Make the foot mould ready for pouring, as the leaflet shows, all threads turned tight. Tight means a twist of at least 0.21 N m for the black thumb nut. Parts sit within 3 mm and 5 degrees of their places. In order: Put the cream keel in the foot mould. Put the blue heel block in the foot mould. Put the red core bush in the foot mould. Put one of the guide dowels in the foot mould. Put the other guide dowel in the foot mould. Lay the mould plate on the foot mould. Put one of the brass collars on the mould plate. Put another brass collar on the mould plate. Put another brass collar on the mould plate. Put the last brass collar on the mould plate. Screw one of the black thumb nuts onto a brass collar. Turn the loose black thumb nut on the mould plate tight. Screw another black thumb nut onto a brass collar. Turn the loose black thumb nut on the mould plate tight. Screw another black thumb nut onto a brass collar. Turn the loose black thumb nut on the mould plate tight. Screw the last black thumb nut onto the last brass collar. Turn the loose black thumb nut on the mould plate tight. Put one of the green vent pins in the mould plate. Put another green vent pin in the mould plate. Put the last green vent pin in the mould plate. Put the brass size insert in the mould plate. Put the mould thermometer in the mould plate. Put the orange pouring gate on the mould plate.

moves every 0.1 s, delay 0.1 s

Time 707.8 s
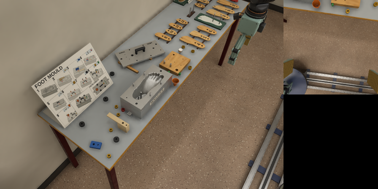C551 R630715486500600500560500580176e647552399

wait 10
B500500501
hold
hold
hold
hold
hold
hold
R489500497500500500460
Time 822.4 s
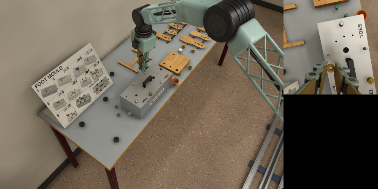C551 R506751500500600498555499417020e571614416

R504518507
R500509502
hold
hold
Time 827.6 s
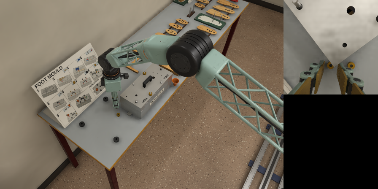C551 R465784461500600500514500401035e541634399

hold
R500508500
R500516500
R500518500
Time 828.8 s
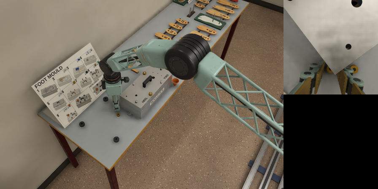C551 R465791461500600500514500401035e540639400

R500499500500501500475
hold
R500500500500500500500
hold
hold
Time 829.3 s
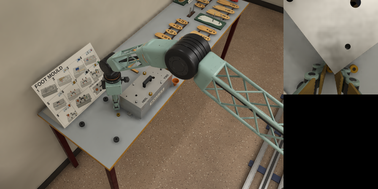C551 R465791461500600500513500401020e540639400

hold
R500499500
R500490500
R500478500
R500464500
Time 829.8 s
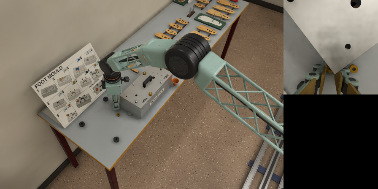C551 R465790461500600500514500401019e541638400

R500457500
R500450500
R500448501
R505449503499496499500
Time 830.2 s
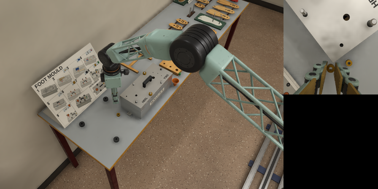C551 R465773461499600501514501401019e544626397

R511452508499492499500
R522462518499489499500
R533475526499488499500
R540489531499488500500
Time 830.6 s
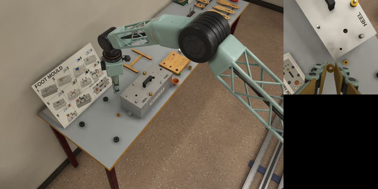C551 R470754464500600501523501403019e549614396

R542497531500488500500
R538504528500488499500
R532511524500489499500
R521517516501493499500
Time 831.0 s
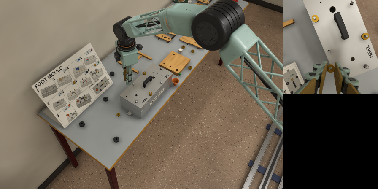C551 R486751477499600500540500408019e559610404

R511517509501496499500
R503510503
R501504501501499499500
hold
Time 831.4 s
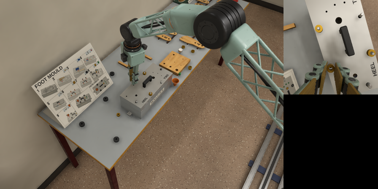C551 R492758481500600500546500411019e561613407

hold
R500502500
R500503500
R500504500
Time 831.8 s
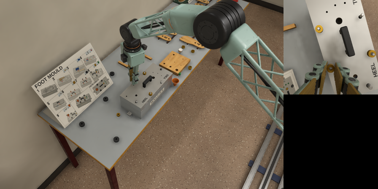C551 R492758481500600500547500412019e561613407

R500505500
R500506500
R500508500
R500509500
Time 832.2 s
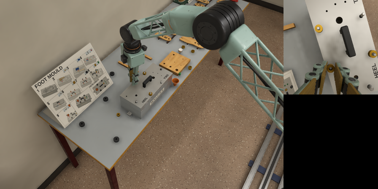C551 R492759481500600500547500412019e561614408

R500509500
R500507500
R500505500
hold
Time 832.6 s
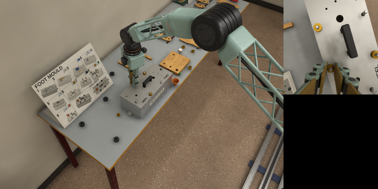C551 R492763481500600500547500412020e560616408

hold
R500502500500500500510
R500501500
hold
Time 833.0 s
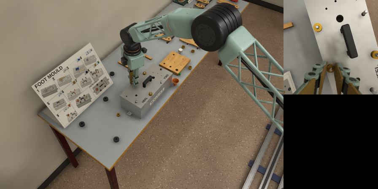C551 R492764481500600500547500412027e560616408

hold
hold
hold
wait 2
R500487500
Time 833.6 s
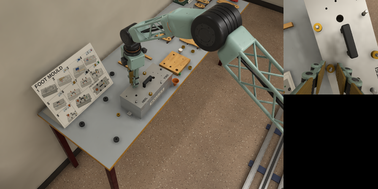C551 R492763481500600500547500412030e560616408

R499474498500500500505
R495459493
R490458485
R481469471500497500500
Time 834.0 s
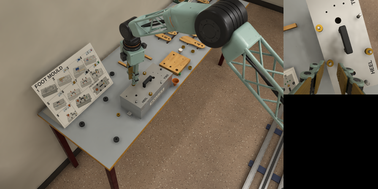C551 R491752480500600500547501412035e562610406

R473485459500494499500
R468504453499491499500
R469516454499488499500
R473528459499487500500
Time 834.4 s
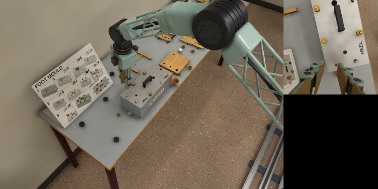C551 R480748463500600501555500416035e557603396

R476537464499487500500
R481547471499487500500
R486551479499487501500
R491552487500488501500
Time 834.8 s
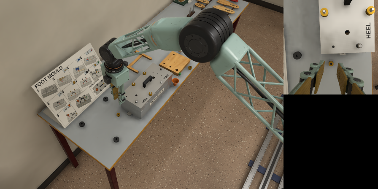C551 R471763449501600500569499428035e548610390

R495549493500489501500
R498539496500491501500
R499527499500495502500
R500514500500498502500
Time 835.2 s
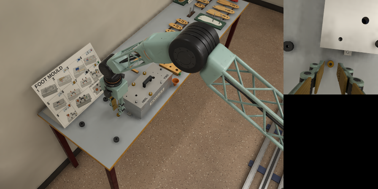C551 R469782446501600500579499439035e541622391

hold
hold
R500499500500500500500
R500500500
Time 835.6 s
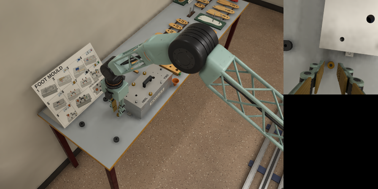C551 R469784446500600500580500439035e541623392

hold
R500502500
R500508500
R500515500
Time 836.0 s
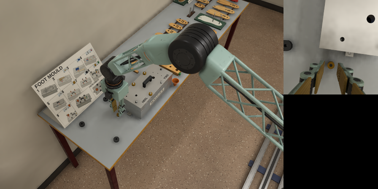C551 R469784446500600500580500440035e541623392

R500516500
R500512500
R500506500
R500505500
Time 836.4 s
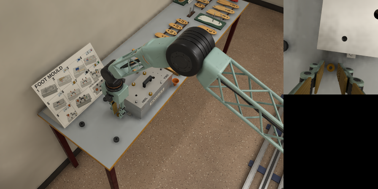C551 R469790446500600500580500440035e540627393

R500503500
R500502500
hold
R500501500
